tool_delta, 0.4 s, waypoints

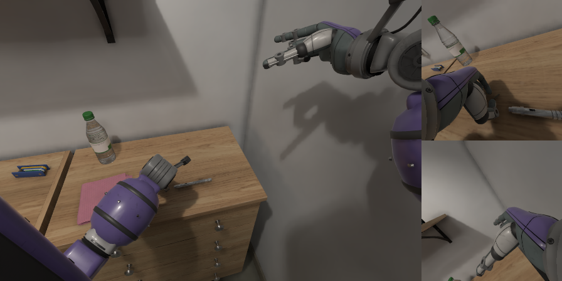R 123 119 411, -86 34 38, 37 -11 92, 72, tips 15 -12 123, 16 105 124, 6 44 75, -10 40 66. L -171 576 445, 11 99 11, 71 0 -70, 7, tips 17 -31 107, 18 -63 108, 6 -43 74, -10 -40 66. Camera 586, 0 64 77, 100 0 0

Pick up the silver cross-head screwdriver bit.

R500500500500500500499t500500500i500500500m500500500r500500500 L498500515t500500500i499500500m500500500r500500500
